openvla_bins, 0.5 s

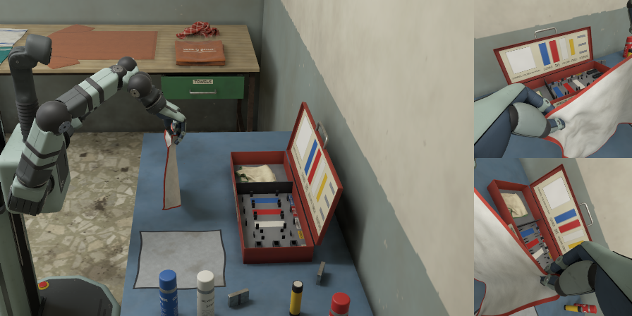R -187 -56 1705, 2 94 34, 97 -11 23, 0, tips 12 37 104, 19 41 105, 4 39 106, -10 38 102. L -220 -94 1883, 6 99 -13, -99 5 -9, 0, tips 10 -35 104, 18 -41 105, 2 -39 106, -11 -38 102. Base. Camera 1132, 3 -86 -52

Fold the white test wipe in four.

117 132 136 144 123 132 0 128 128 128 128 128 128 128 128 128 128 128 128 122 109 132 183 143 138 0 128 128 128 128 128 128 128 128 128 128 128 128 128 128 128
